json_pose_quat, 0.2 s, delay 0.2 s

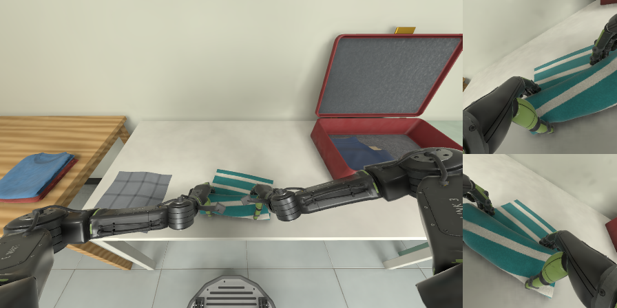R 408 -91 27, -2 20 -98, 100 -1 -2, 88, tips 15 -3 125, 21 99 126, 4 101 126, -13 100 122, -28 100 105. L 419 81 22, 12 -20 -97, -99 1 -12, 82, tips 15 0 126, 21 -96 126, 4 -98 125, -12 -97 122, -28 -98 106. Base. Head 0 46. Camera 103 0 625, 69 0 -72, 0 -100 0
{"right": {"position": [0.408, -0.091, 0.027], "rotation": [0.079, -0.706, -0.701, -0.064], "gripper": 0.088, "thumb": [0.015, -0.003, 0.125], "index": [0.021, 0.099, 0.126], "middle": [0.004, 0.101, 0.126], "ring": [-0.013, 0.100, 0.122], "little": [-0.028, 0.100, 0.105]}, "left": {"position": [0.419, 0.081, 0.022], "rotation": [0.028, 0.696, -0.709, 0.111], "gripper": 0.082, "thumb": [0.015, 0.000, 0.126], "index": [0.021, -0.096, 0.126], "middle": [0.004, -0.098, 0.125], "ring": [-0.012, -0.097, 0.122], "little": [-0.028, -0.098, 0.106]}, "base": [0.000, 0.000, 0.000], "head": [0.001, 0.801]}

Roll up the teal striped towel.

{"right": {"position": [0.410, -0.090, 0.028], "rotation": [0.079, -0.706, -0.701, -0.065], "gripper": 0.079, "thumb": [0.015, 0.001, 0.124], "index": [0.021, 0.095, 0.125], "middle": [0.004, 0.094, 0.125], "ring": [-0.013, 0.092, 0.122], "little": [-0.027, 0.097, 0.106]}, "left": {"position": [0.421, 0.081, 0.023], "rotation": [0.022, 0.695, -0.709, 0.117], "gripper": 0.029, "thumb": [0.017, -0.039, 0.121], "index": [0.021, -0.075, 0.127], "middle": [0.004, -0.086, 0.124], "ring": [-0.012, -0.092, 0.122], "little": [-0.027, -0.094, 0.108]}, "head": [0.001, 0.799]}
